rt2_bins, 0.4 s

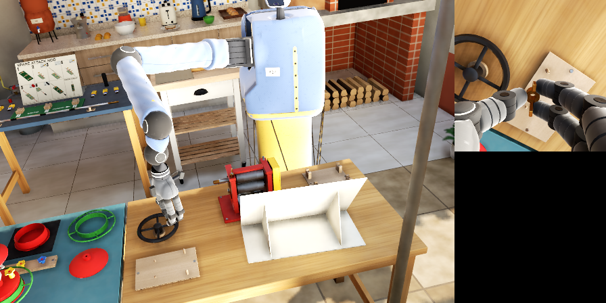R 866 -447 156, 2 0 -100, 73 69 1, 7, tips 0 -15 176, 15 15 177, -15 13 178. Base. Camera 1887 -82 1039, -85 -11 -52, -7 99 -11

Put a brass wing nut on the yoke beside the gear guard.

0 100 159 152 128 128 187 255 128 128 128 128 128 128 128 128 128 128 128 128
